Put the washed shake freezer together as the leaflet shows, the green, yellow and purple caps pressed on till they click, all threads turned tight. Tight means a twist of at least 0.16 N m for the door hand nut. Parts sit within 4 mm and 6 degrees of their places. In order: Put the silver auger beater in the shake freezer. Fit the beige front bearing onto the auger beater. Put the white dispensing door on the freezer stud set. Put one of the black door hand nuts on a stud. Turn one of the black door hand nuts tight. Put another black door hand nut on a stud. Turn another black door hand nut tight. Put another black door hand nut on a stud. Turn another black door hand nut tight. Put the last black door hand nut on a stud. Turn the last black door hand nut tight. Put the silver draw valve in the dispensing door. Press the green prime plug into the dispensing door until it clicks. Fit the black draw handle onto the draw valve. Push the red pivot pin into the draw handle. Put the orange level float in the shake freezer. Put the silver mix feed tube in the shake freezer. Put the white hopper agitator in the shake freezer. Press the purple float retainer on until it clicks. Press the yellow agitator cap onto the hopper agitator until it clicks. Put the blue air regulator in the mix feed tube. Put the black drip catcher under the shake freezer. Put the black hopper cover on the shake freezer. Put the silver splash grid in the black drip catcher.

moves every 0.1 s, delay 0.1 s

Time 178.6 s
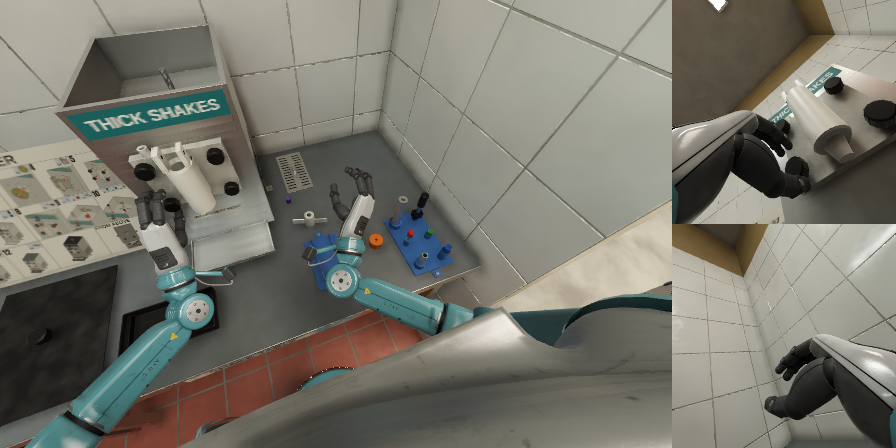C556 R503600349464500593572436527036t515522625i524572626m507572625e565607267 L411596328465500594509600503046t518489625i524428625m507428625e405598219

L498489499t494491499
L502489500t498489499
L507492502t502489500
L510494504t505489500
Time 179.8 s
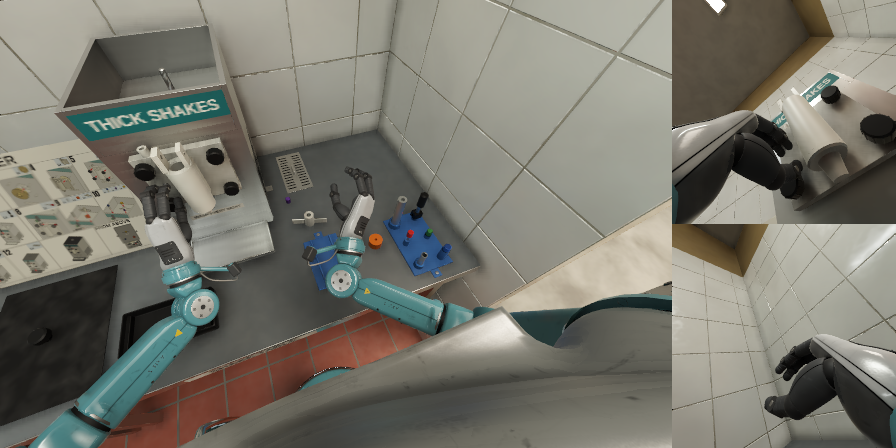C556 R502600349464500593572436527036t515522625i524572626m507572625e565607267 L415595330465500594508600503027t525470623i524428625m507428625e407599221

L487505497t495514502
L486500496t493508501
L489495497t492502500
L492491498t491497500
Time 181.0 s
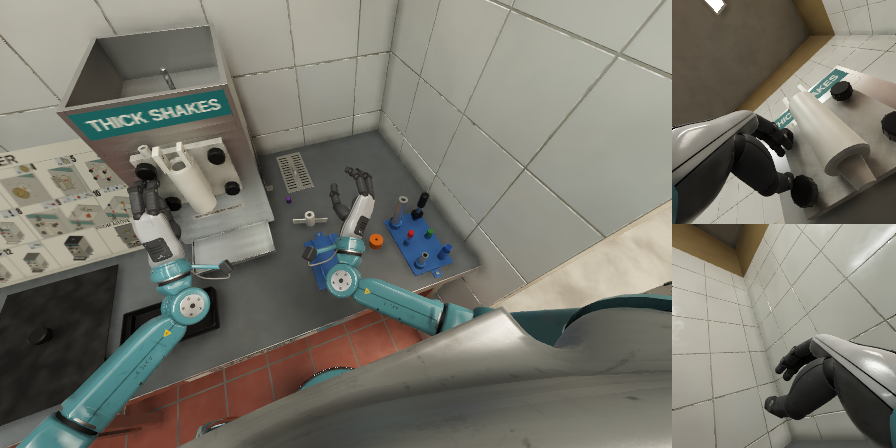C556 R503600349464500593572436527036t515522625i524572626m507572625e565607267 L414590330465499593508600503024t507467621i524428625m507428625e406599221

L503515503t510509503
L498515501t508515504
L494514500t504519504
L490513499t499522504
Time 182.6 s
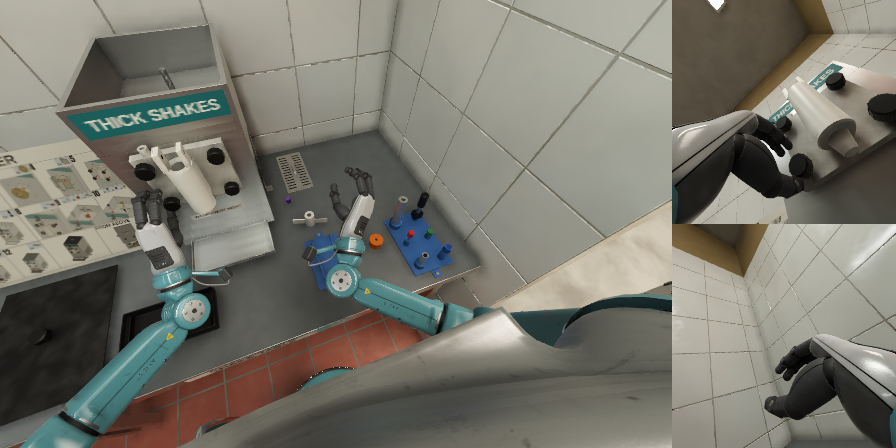C556 R503600349464500593572436527036t515522625i524572626m507572625e565607267 L410597329465500594508600503039t514482625i524428625m507428625e406598220

L501499500t503490499
Lt504490499
L500496499t504489499
L498492498
L498488499t504488498
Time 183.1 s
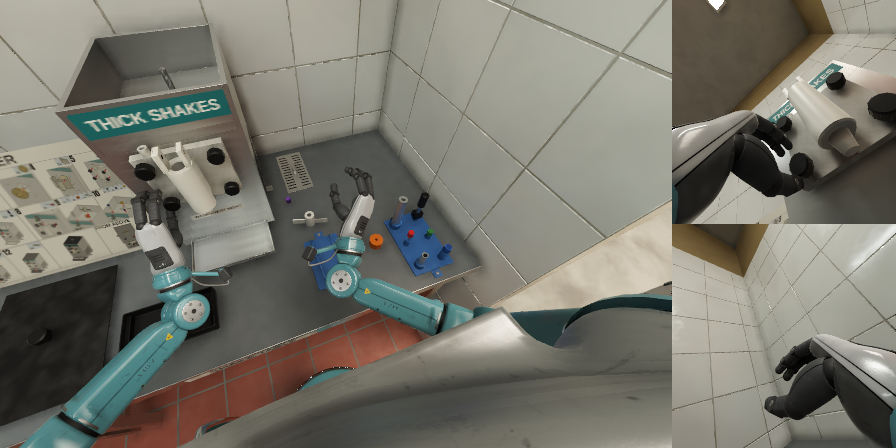C556 R503600349464500593572436527036t515522625i524572626m507572625e565607267 L409596328465501594508600503039t513482625i524428625m507428625e405598219

L501487500t505487498
L506488502t507488498
L510492503t508492499
L512497504t507498500
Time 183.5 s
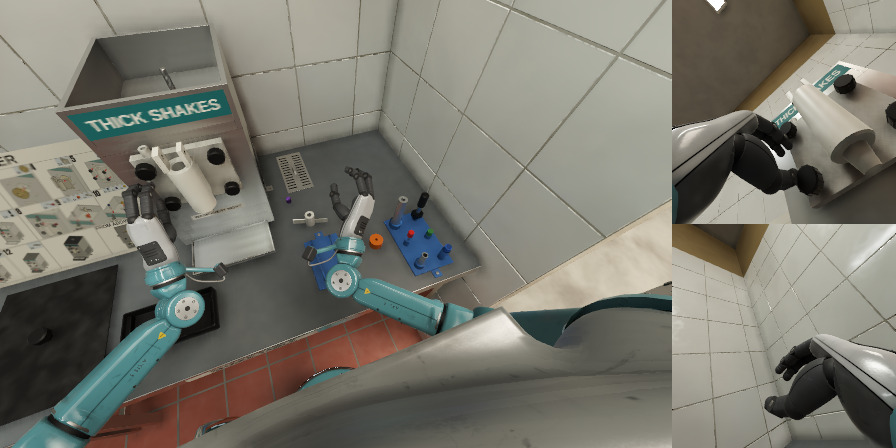C556 R503600349464500593572436527036t515522625i524572626m507572625e565607267 L410590329465500594508600503026t514469623i524428625m507428625e404597219

L512502505t506502500
L510506504t503506501
L507510503t501509502
L503512503t499511502
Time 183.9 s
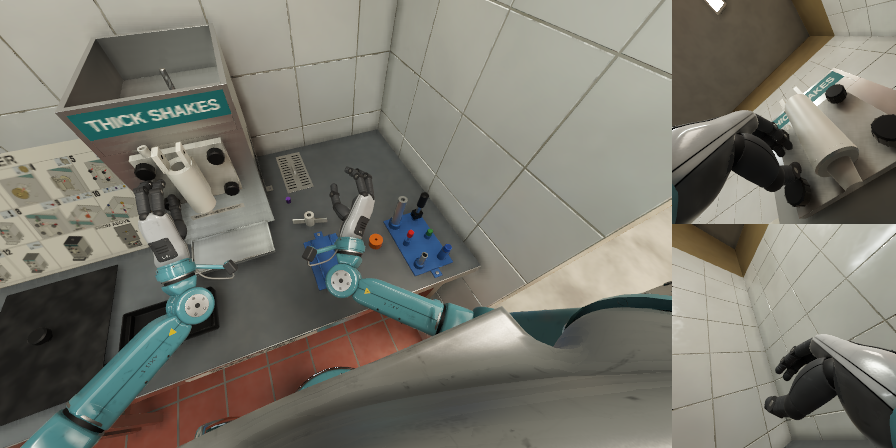C556 R503600349464500593572436527036t515522625i524572626m507572625e565607267 L415592330465500594508600503024t521467622i524428625m507428625e407599221

L499514501t497513502
L494513499t494514502
L489511498t492513502
L486506496t491510501
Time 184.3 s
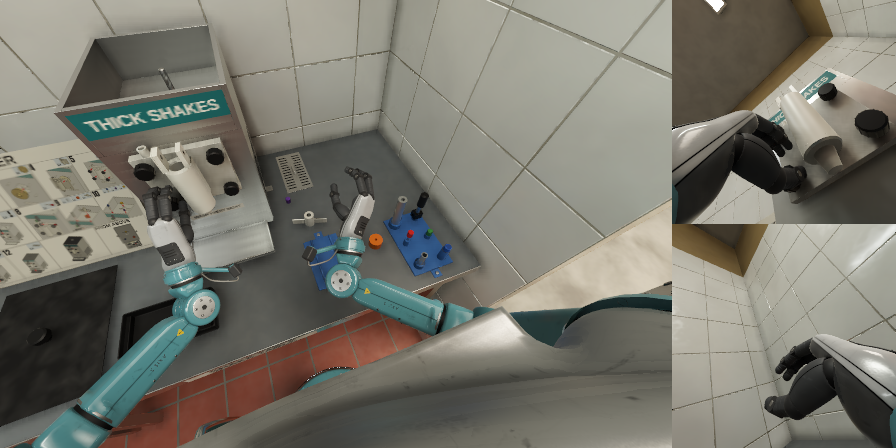C556 R503600349464500593572436527036t515522625i524572626m507572625e565607267 L414596330466500594509600503037t522480624i524428625m507428625e408599222

L486500496t490505500
L488495496t491500500
L492492497t494496500
L496490498t497494500
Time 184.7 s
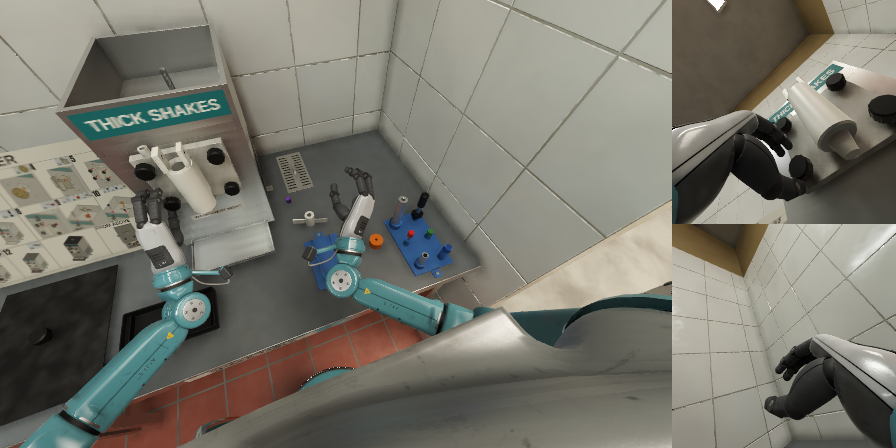C556 R503600349464500593572436527036t515522625i524572626m507572625e565607267 L410595329465500594508600503043t511486625i524428625m507428625e405598220

L500489500t500493500
L504490502t502492500
L508492503t505492500
L511494504t508491499
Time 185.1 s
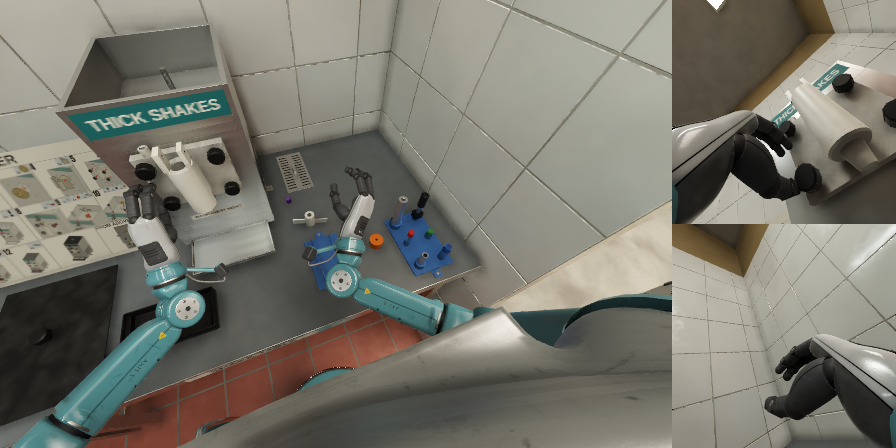C556 R503600349464500593572436527036t515522625i524572626m507572625e566607267 L410591329464500593508600503039t505482624i524428625m507428625e404597219

L514499505t511492500
L514505505t513496500
L512511505t513503501
L507514504t512509502
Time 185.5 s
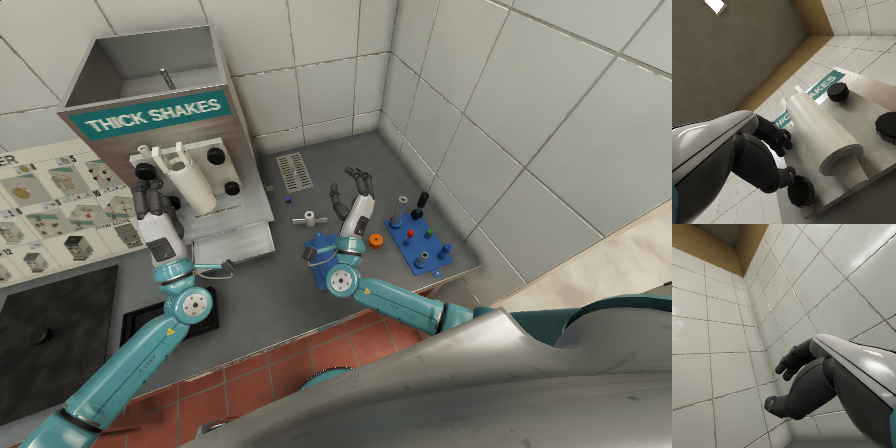C556 R503600349464500593572436527036t515522625i524572626m507572625e565607267 L414591330465499594508600503022t515465621i524428625m507428625e406599221

L500515503t507514503
L494514500t502516503
L490511498t497516503
L488506497t496512502
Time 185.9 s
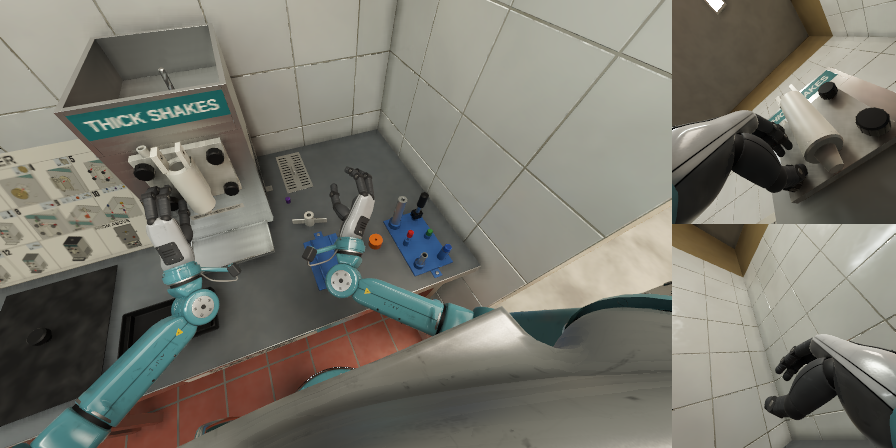C556 R503600349464500593572436527036t515522625i524572626m507572625e565607267 L413596330465500594508600503037t526480625i524428625m507428625e407599222

L487502496t491508501
L488496496t490503500
L491492497t492498500
L496490499t493494499
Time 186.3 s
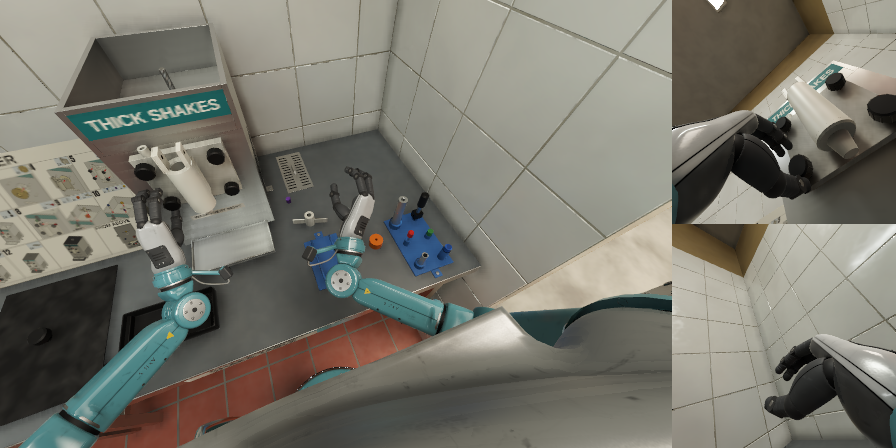C556 R503600349464500593572436527036t515522625i524572626m507572625e565607267 L409595329465500594508600503046t515490625i524428625m507428625e405598220

L501489500t495491499
L505489501t498489499
L508490502t502486499
L511493504t506484499
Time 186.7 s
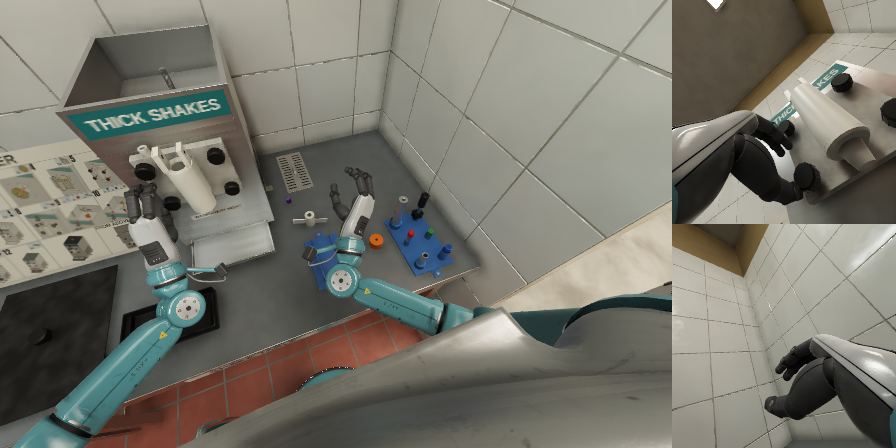C556 R503600349464500593572436527036t515522625i524572626m507572625e566607267 L410592329464501593508600502045t505489624i524428625m507428625e404597219

L514497505t510483499
L515500504t514481499
L515504504t517480499
L513507504t520480499
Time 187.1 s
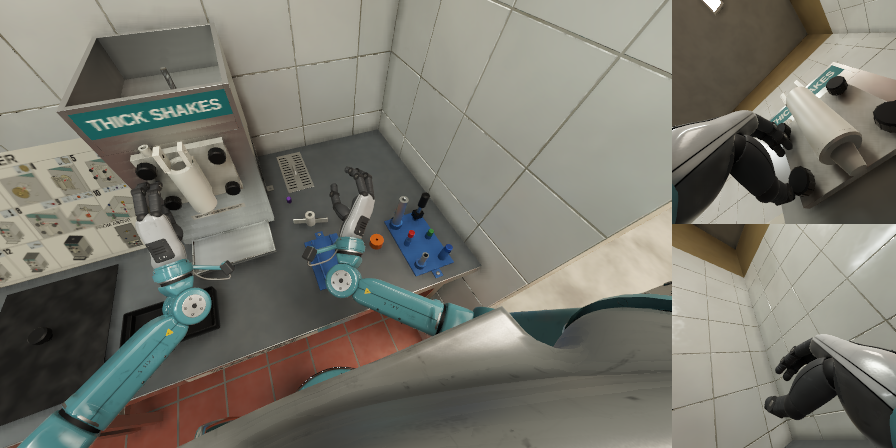C556 R503600349464500593572436527036t515522625i524572626m507572625e566607267 L413593330464500593507600502040t498483622i524428625m507428625e407598221

L510508502t523481499
L508508501t525484499
L504507500t526487499
L504508500t526490499
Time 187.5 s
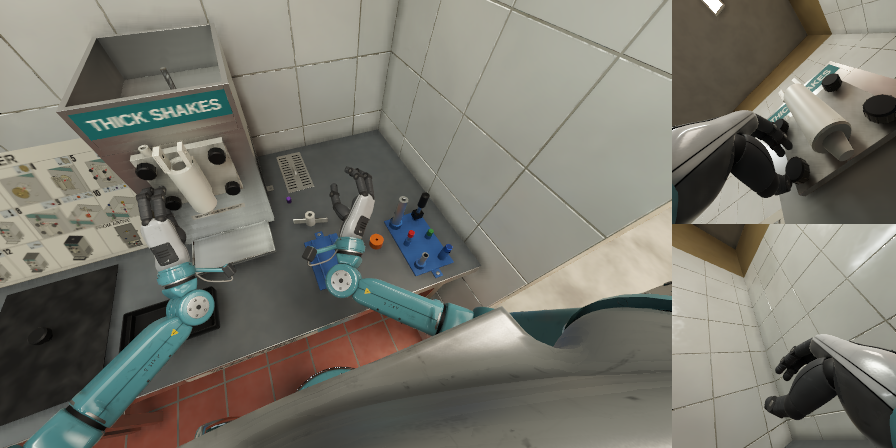C556 R503600349464500593572436527036t515522625i524572626m507572625e566607267 L411596330464500593507600503028t504471622i524428625m507428625e407598222

L507512501t527494499
L510512503503501490500t527497499
L510506503509501476500t525499499
L504499501513500466500t513498498
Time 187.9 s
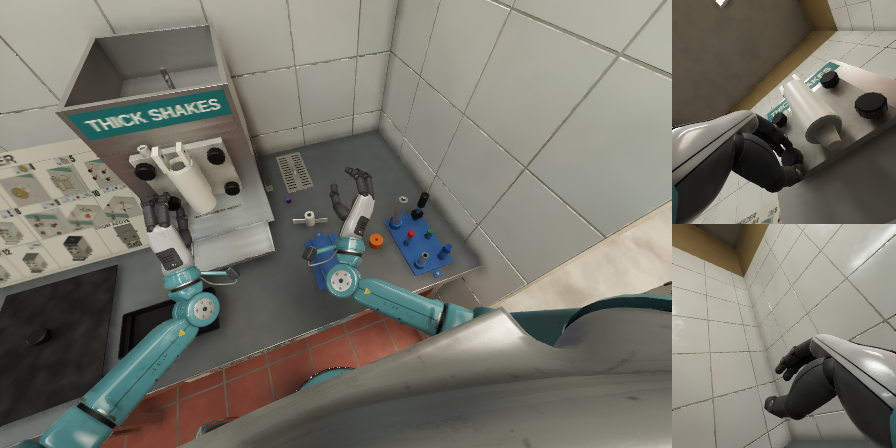C556 R503600349464500593572436527036t515522625i524572626m507572625e565607267 L412600330465500594523597509026t532469622i524428625m507428625e411601224

L500501499513500463500t499505501
L500501500513500463500t487509503
L501501500513500463500t485509503
L500501500510500471500t487506502
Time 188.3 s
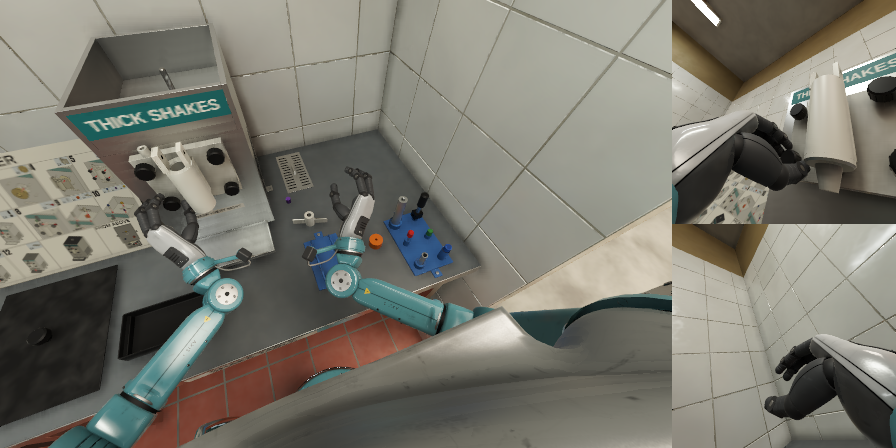C556 R503600349464500593572436527036t515522625i524572626m507572625e565607267 L412600330466500594569568525032t524475624i524428625m507428625e422604226

L500500500505499486500t491503500
hold
L500500500
hold
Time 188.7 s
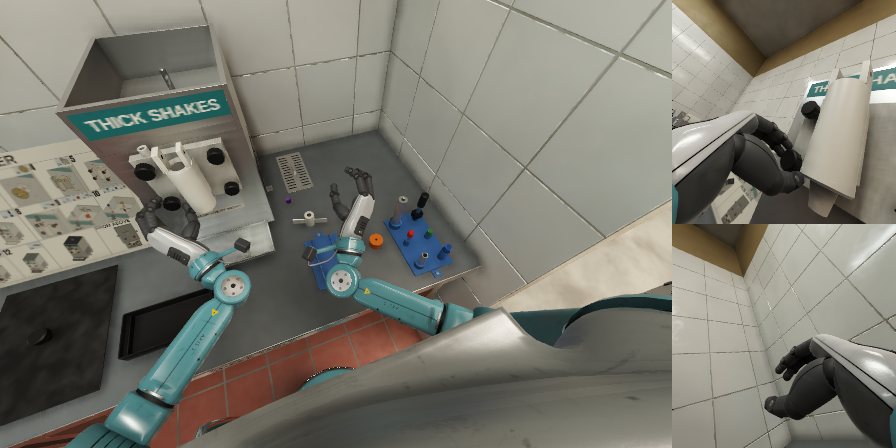C556 R503600349464500593572436527036t515522625i524572626m507572625e565607267 L412600330465500594577557529035t516478624i524428625m507428625e425605227

hold
hold
hold
L500499500
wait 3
Lt500495500i500505500m500505500
hold
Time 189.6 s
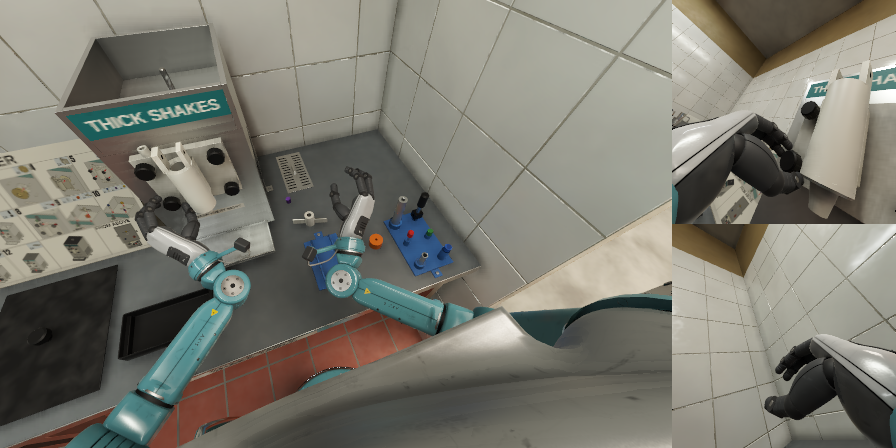C556 R503600349464500593572436527036t515522625i524572626m507572625e565607267 L412600330465500594577557529034t516478624i524429625m507429625e425605227

Li500505500m500505500
Lt500501500i500505500m500505500
Li500505500m500505500
Li500503500m500505500
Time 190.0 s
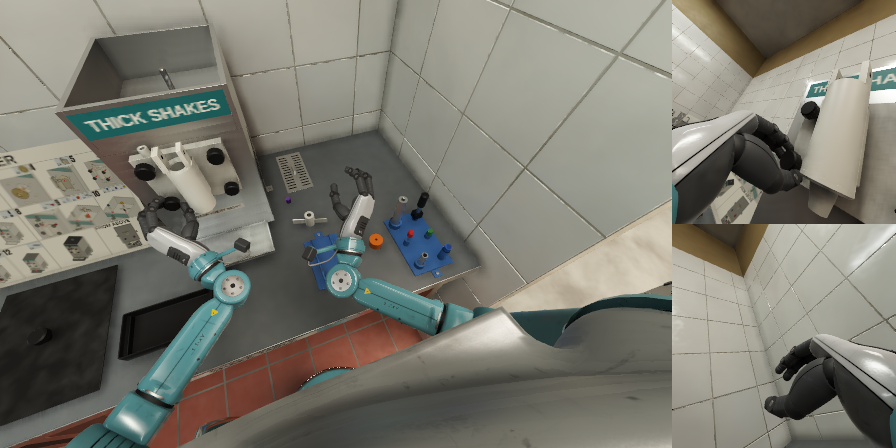C556 R503600349464500593572436527036t515522625i524572626m507572625e565607267 L412600330465500594577558529026t515476624i524434626m507435625e425605227

Lt500494499i499503499m500502499
Lt501481495i498508497m499507496
Lt502470490i497514495m499512493
Lt502477493i498512496m499511495
L500500500497500508500t502480494m500509496
L500500500491500524500
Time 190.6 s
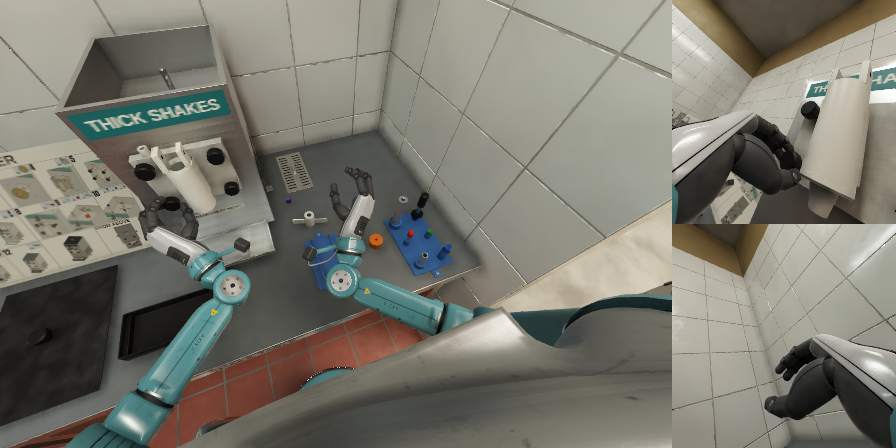C556 R503600349464500593572436527036t515522625i524572626m507572625e565607267 L412600330465500594576559528022t515473624i524436625m506437624e424605227

L500500500487500536500
L500500500486501540500
L500500500485501540500
L500500500485500540500
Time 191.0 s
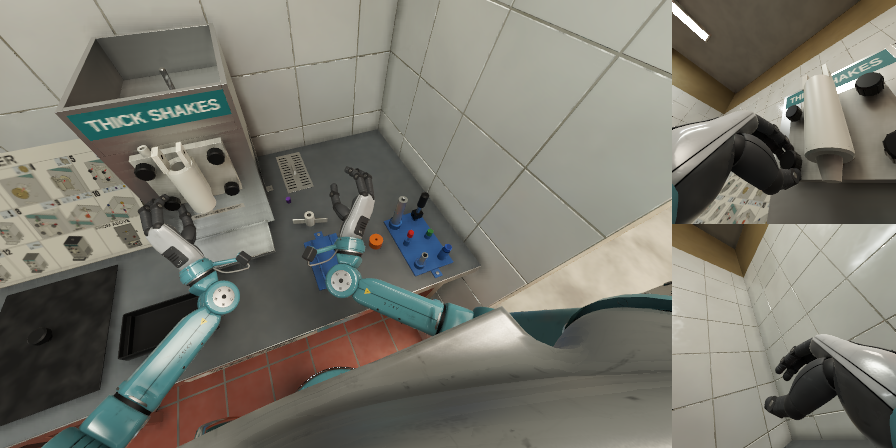C556 R503600349464500593572436527036t515522625i524572626m507572625e565607267 L412600331465500594536592514022t515473624i524436625m506437624e413601224

L500501500485500539500t502477493i498513496m499510496
L500501500485500539500t502474491i498514495m499512495
L500501499489500531500t503471489i498516494m499513494
L500501499495501515500i498517494
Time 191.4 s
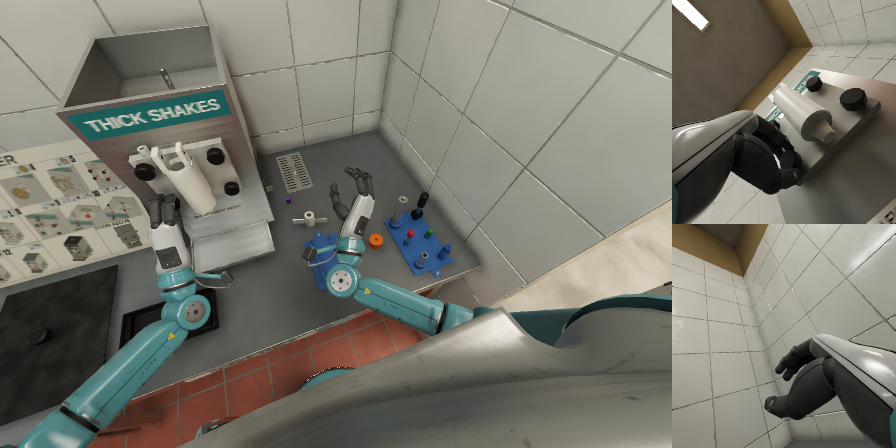C556 R503600349464500593572436527036t515522625i524572626m507572625e565607267 L412600331464500593480598492021t515472624i524435625m506437624e401595220

L500501500
hold
hold
Lt501486496i498509497m500507497
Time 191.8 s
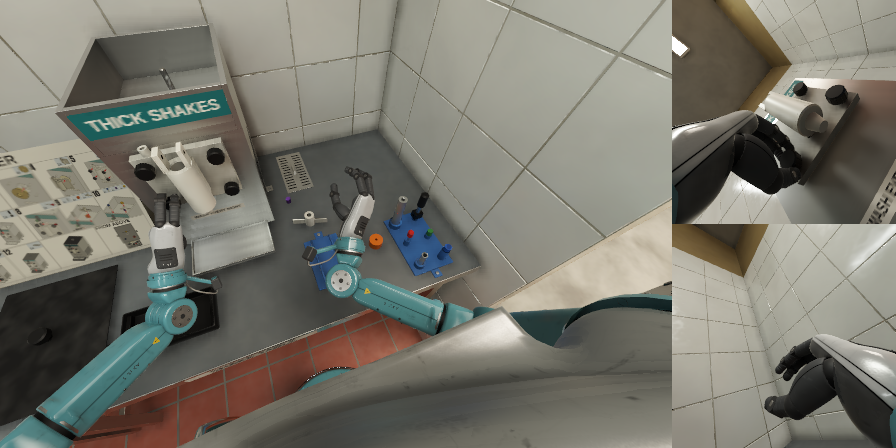C556 R503600349464500593572436527036t515522625i524572626m507572625e565607267 L412600331465500594473596490021t515472624i524435625m505437624e400595220

Lt501500500i499500500m500501500
Lt500501500i500499500m500499500
Lt500501500i500499500m500499500
Lt500501500i500498500m500499500
Lt500502500i500498500m500498500
Lt500505500i500496500m500495500
Lt500504501m501494500
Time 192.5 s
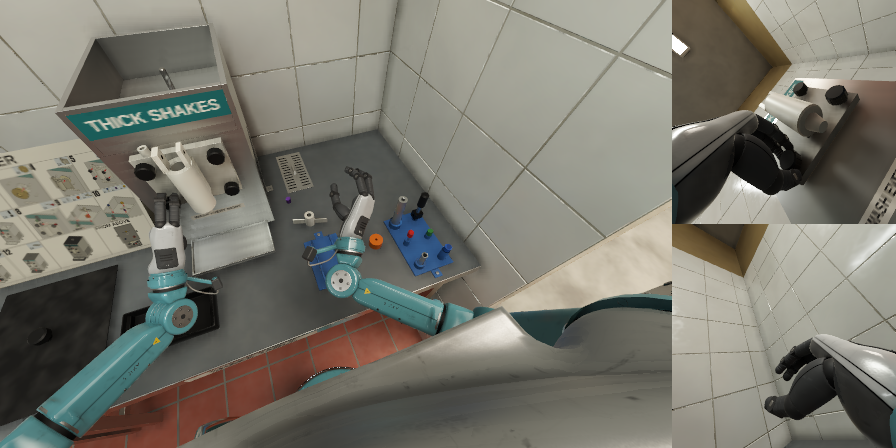C556 R503600349464500593572436527036t515522625i524572626m507572625e565607267 L412600330465500594473596490028t515475624i524431626m505433625e400595220

hold
Lm501499500
L500500500503500492500i499500500
L500500500508500476500t500499500
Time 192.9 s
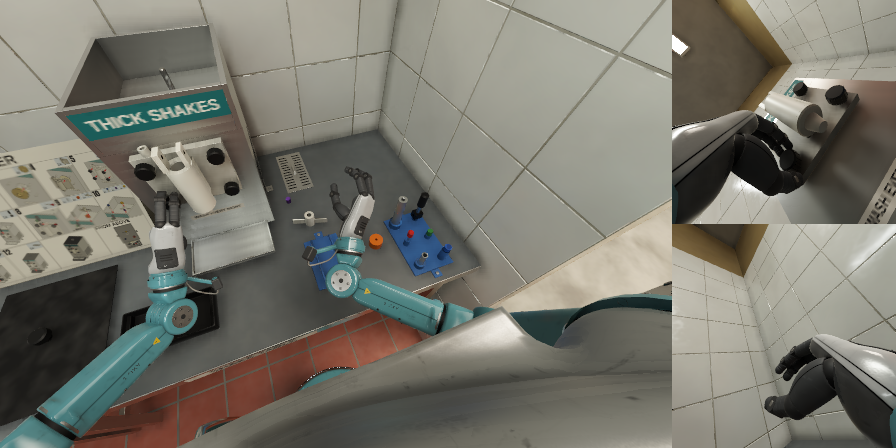C556 R503600349464500593572436527036t515522625i524572626m507572625e565607267 L412600330465500594477597492035t515478625i524428626m506429625e401595220

L500500500513500464500
L501500500515499460500
L500500500515499460500
L500500500514500461500
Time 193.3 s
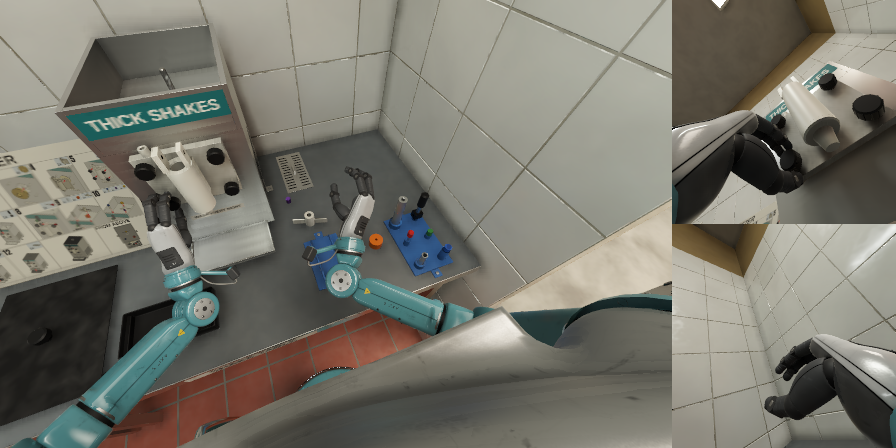C556 R503600349464500593572436527036t515522625i524572626m507572625e565607267 L412600330465500594532594512034t515478625i523428626m506429625e413601225

L500500500514500461500
L501500500514499460500
L501500500511499469500
L500500500506500485500
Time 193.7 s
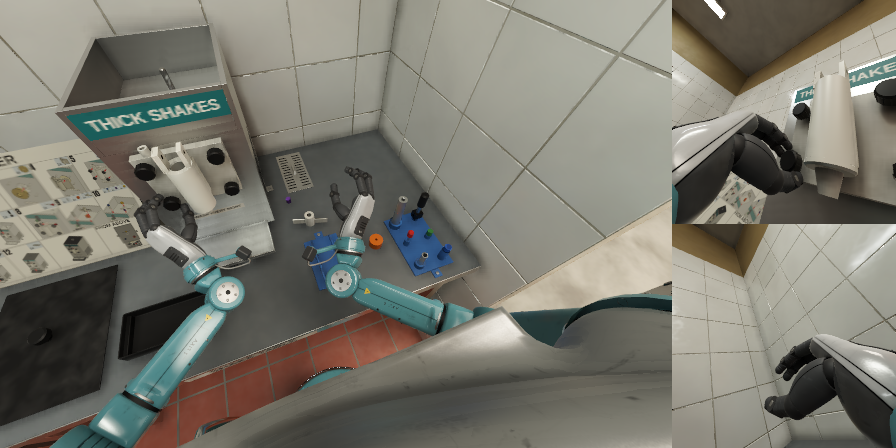C556 R503600349464500593572436527036t515522625i524572626m507572625e565607267 L412600330465500594573563527034t515478625i523428626m506429625e424605227

hold
hold
hold
Lt500494500i500506500m500505500
hold
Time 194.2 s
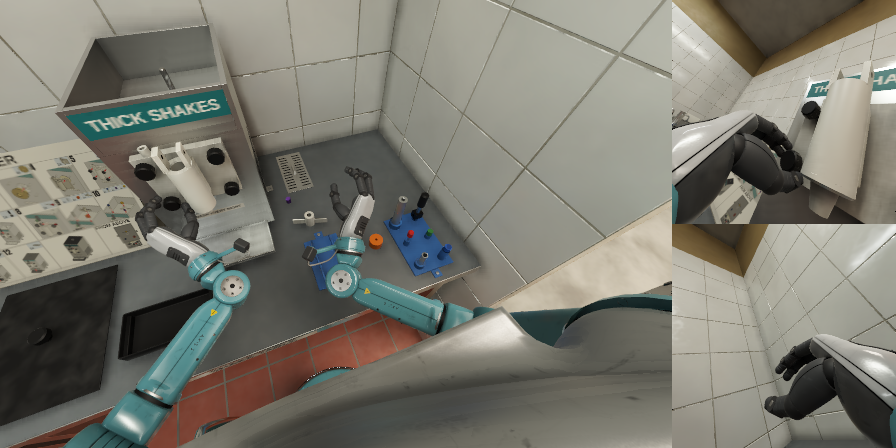C556 R503600349464500593572436527036t515522625i524572626m507572625e565607267 L412600330465500594577557529034t515477625i523429626m506429625e424605227

Lt500494500i500506500m500505500
Lt500500499i500506499m500505500
Li500501499m500505500
Lm500505500
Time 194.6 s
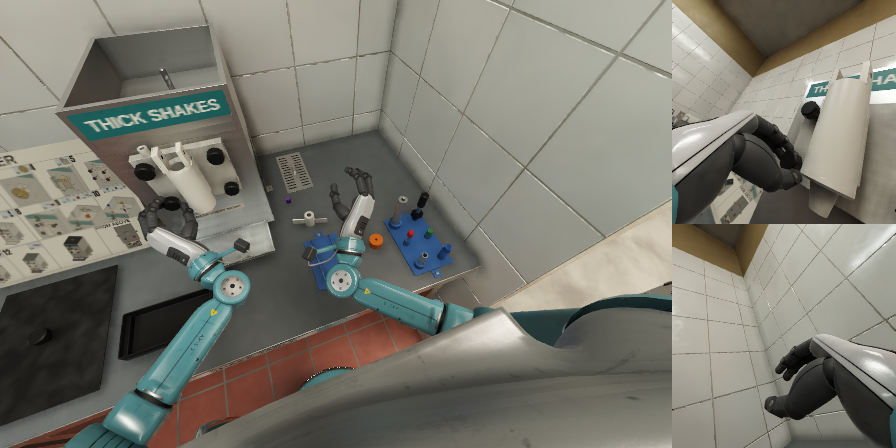C556 R503600349464500593572436527036t515522625i524572626m507572625e565607267 L412600330465500594577557529025t515476624i524434625m506436626e424605227

Lt501490498i500504499m500501499
Lt502479495i499510498m500506497
Lt502474492i498512497m499509495
Lt502476493
L500499500497500509500i498512496
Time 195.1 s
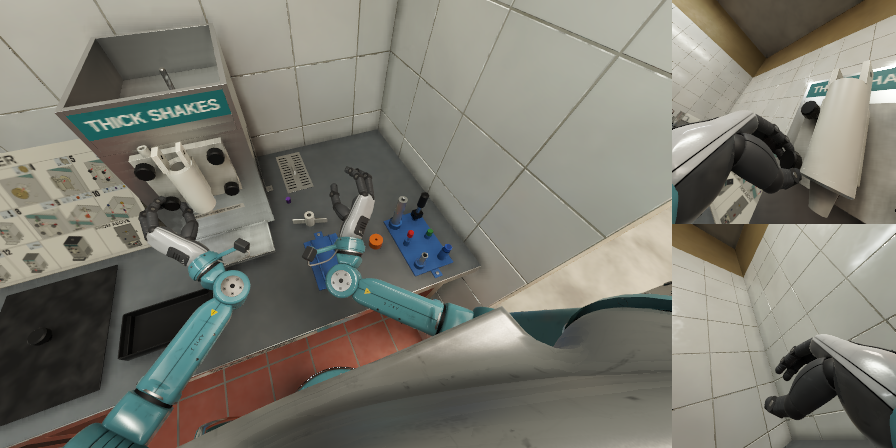C556 R503600349464500593572436527036t515522625i524572626m507572625e565607267 L412600331465500594577557528022t515472624i524435625m506437625e424605227

L500499499491500524500
L500500499487500536500
L500500500486500540500t502476492i498513496m500510496
L500500500485500540500t502473490i498514495m500511495
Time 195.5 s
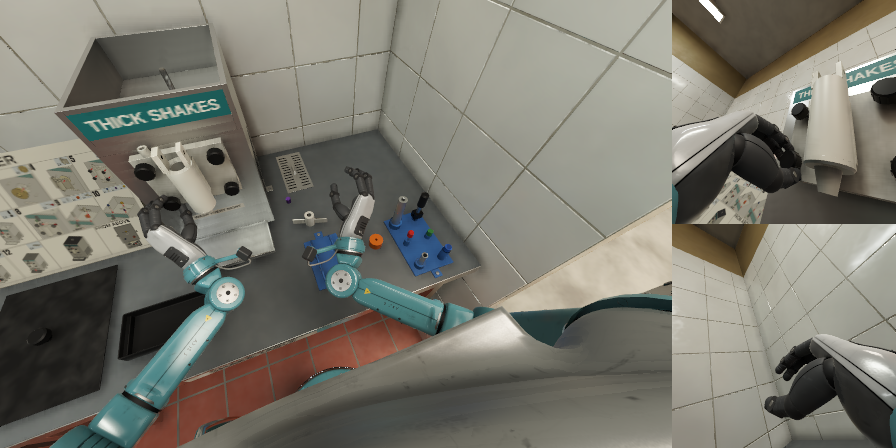C556 R503600349464500593572436527036t515522625i524572626m507572625e565607267 L412600330465500594550585519021t516472624i524435625m506437625e416602225

L500500500485500540500t501471489i498516495m500512495
L501499500485500540500t501468487i498518494
L502499500485501540500t500469488
L503500500489501531500
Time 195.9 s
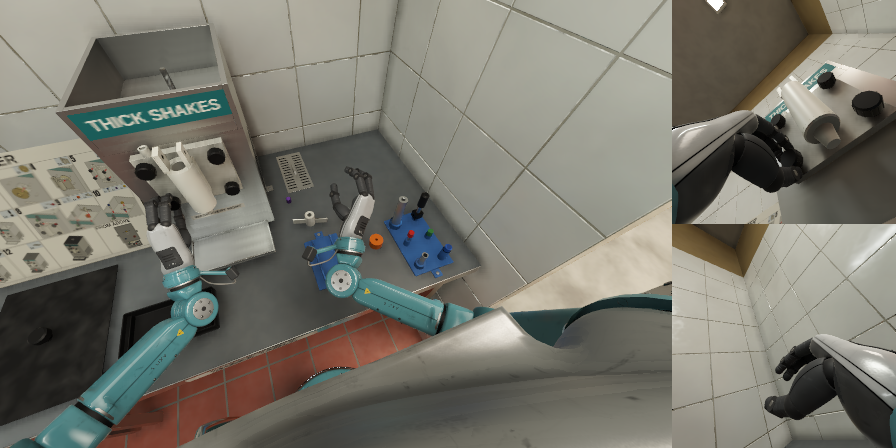C556 R503600349464500593572436527036t515522625i524572626m507572625e566607267 L412600330464500593494600497020t519471624i524434626m505440624e403596221

L503501500494501516500t498470488
hold
Lt496470488i497520493
hold
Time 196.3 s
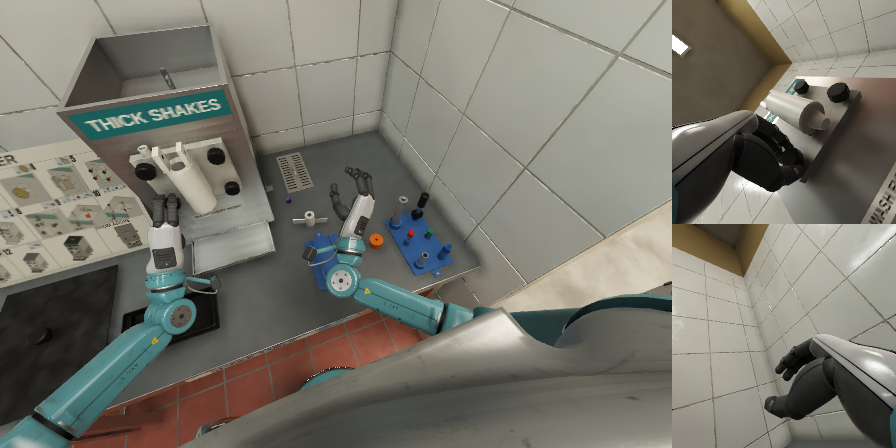C556 R503600349464500593572436527036t515522625i524572626m507572625e565607267 L411599330465500594473596490019t520471624i523433626m505440624e400594220

Lt497484495i499511497m500504498
Lt501500500i501500500m500501500
Lt500501500i501499500m500499500
Lt500501500i501499500m500498500
Lt499501500i500498500m500498500
Lt500502500i500498500m500498500
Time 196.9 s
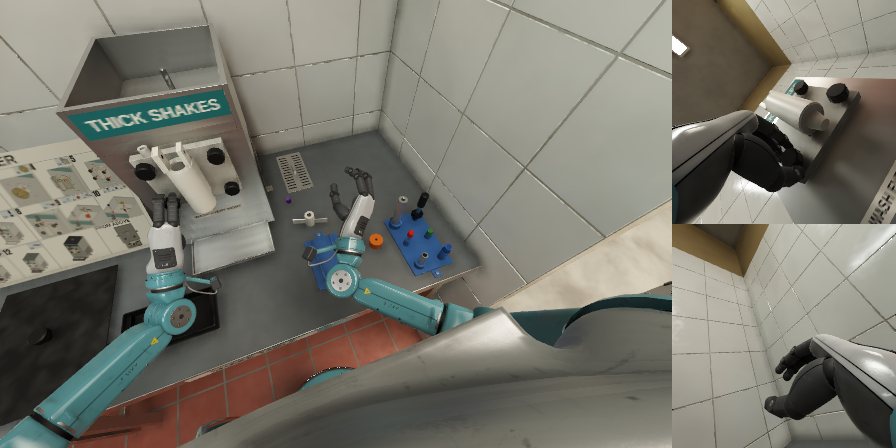C556 R503600349464500593572436527036t515522625i524572626m507572625e565607267 L412600330465500594472596490024t520473624i524431626m505437625e400594220

Lt498506500i500495500m501492500
Lt496505500i500498500m501490500
Lm502490500
Lt497501500i500501499m501497500
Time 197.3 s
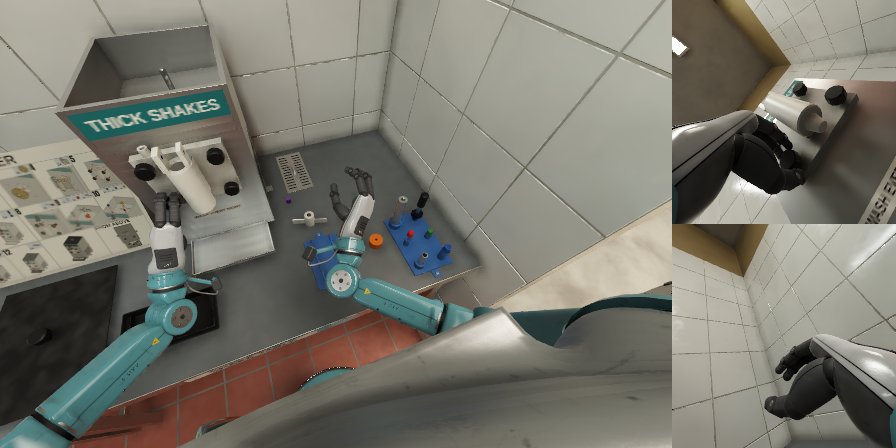C556 R503600349464500593572436527036t515522625i524572626m507572625e565607267 L412600330465500594473596490035t518478624i524427626m506429625e400595220

hold
hold
L501500497m500501500
L503500492
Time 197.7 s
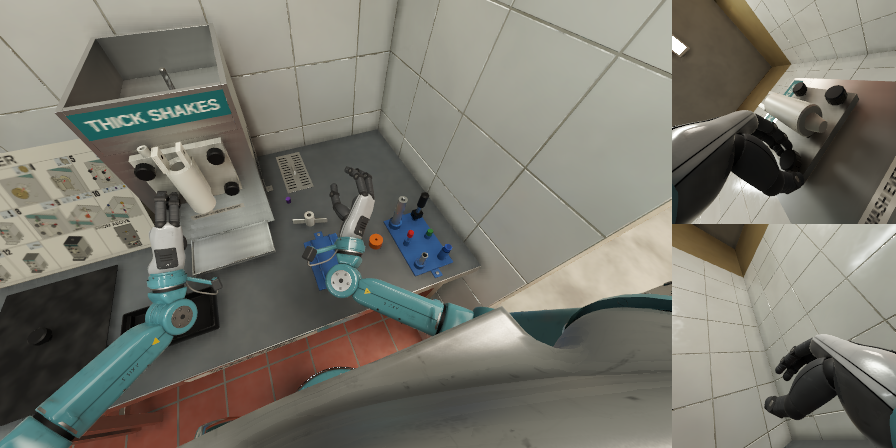C556 R503600349464500593572436527036t515522625i524572626m507572625e565607267 L413600330465500594473596490036t516479624i524428625m506427625e400595220

L506499483
L509499473
L507498468496499498500
L503496469490499495500
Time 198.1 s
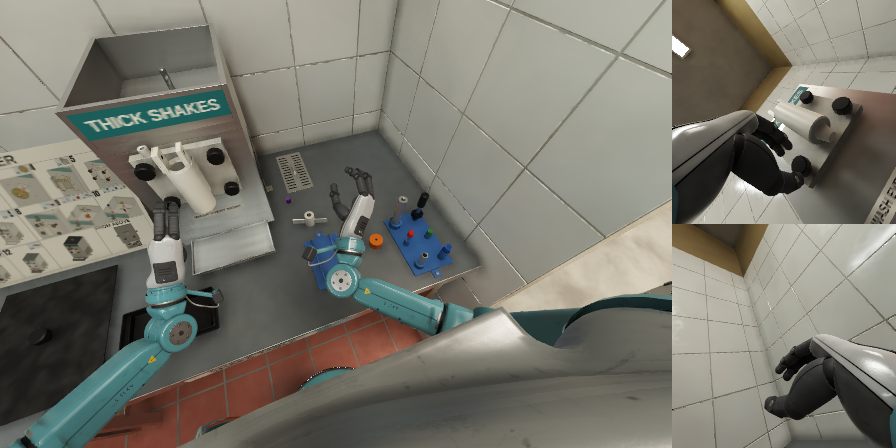C556 R503600349464500593572436527036t515522625i524572626m507572625e565607267 L415600320465503593474596487036t516479624i524428625m506428625e398594210

L498494475485499492500
L494493483484500491500
L492493488484500492500
L491493489483500492500
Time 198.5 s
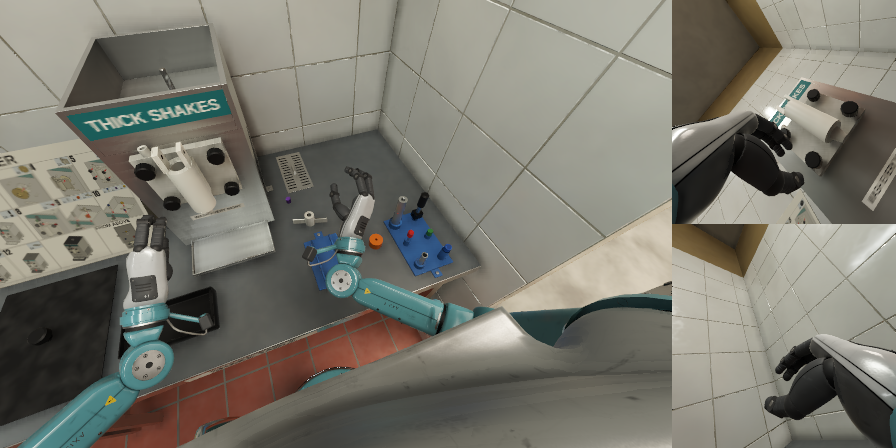C556 R503600349464500593572436527036t515522625i524572626m507572625e565607267 L413598311466529590486593465036t516479624i524428625m506428625e392588198

L492493489483499491500e482478487
L492493490483499491500
L491493491483499492500
L490494490483500492500
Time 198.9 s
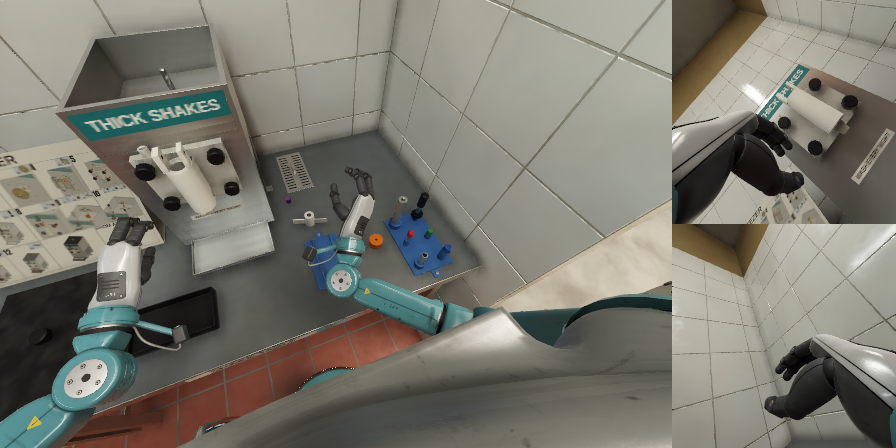C556 R503600349464500593572436527036t515522625i524572626m507572625e565607267 L410596307470554579497582443036t516479624i524428625m506428625e384578194

L490494490483499491500
L491494490483499491500
L491494491483499491500
L490494491483499491500
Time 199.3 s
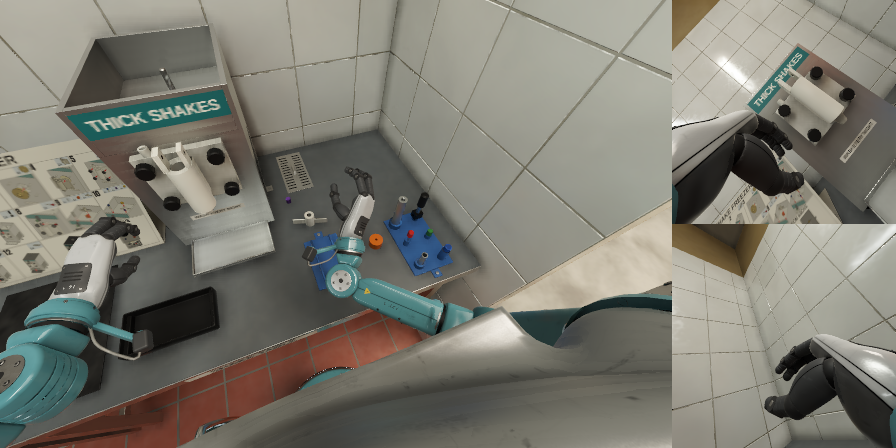C556 R503600349464500593572436527036t515522625i524572626m507572625e565607267 L406594302478575562507565424036t516479624i524428625m506428625e376565194

L490495491483499491500
L491495491483499491500
L491495491484500491500
L492495492485500492500
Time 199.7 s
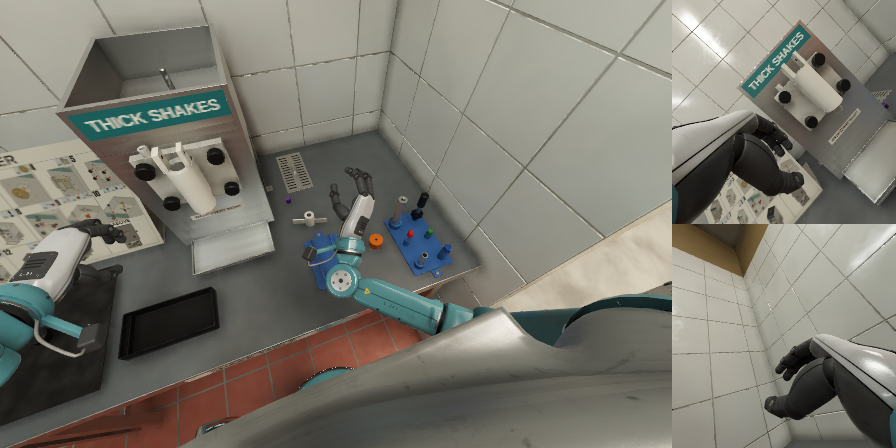C556 R503600349464500593572436527036t515522625i524572626m507572625e565607267 L403592297488590542515543411036t516479624i524428625m506428625e372552194

L494497494489499494500
L497498496493499496500
L498499497496500498500
hold
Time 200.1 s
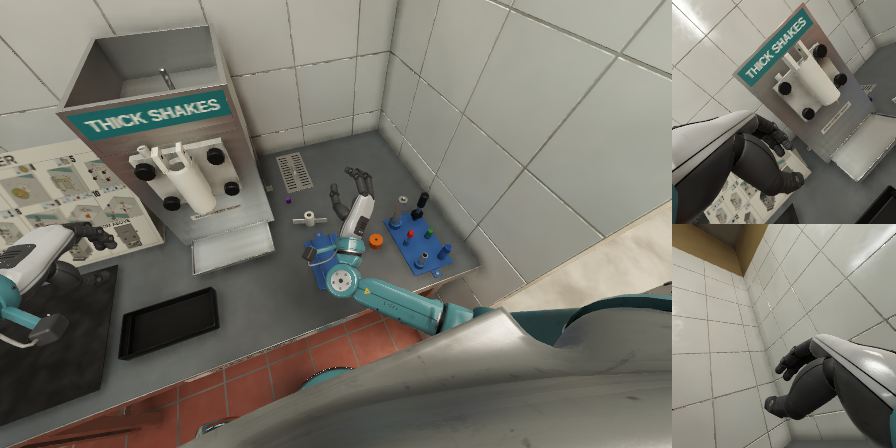C556 R503600349464500593572436527036t515522625i524572626m507572625e565607267 L401591295494595531518531407036t516479624i524428625m506428625e371548194

hold
hold
B498504500
B492513500
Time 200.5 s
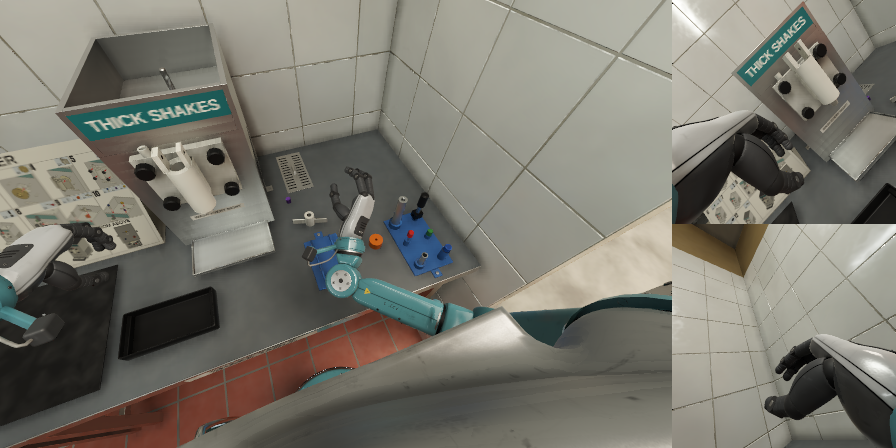C556 R502600349464500593572436527036t515522625i524572626m507572625e565607267 L401591294494595530518531407036t516479624i524428625m506428625e370548193

L499500499 B483525499
B475536499
B471543499
B470545499
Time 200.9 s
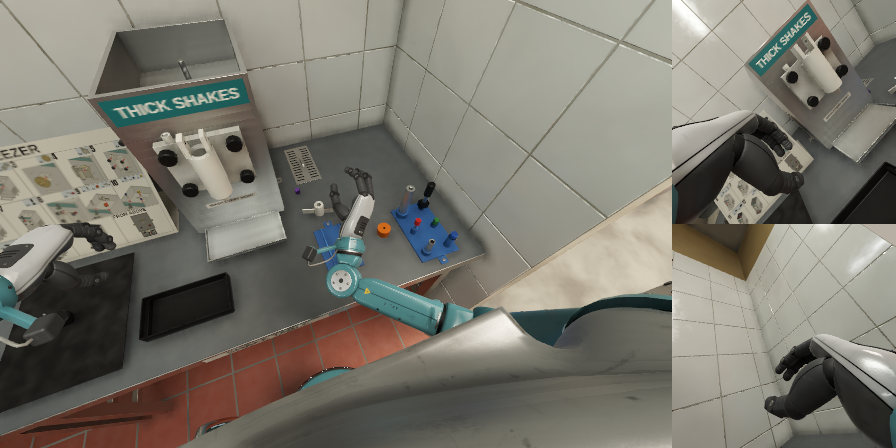C556 R503600349464500593572436527036t515522625i524572626m507572625e565607267 L401591295494595531518531407036t516479624i524428625m506428625e371548194

B472542498
B477535498
B484524499
B493511500
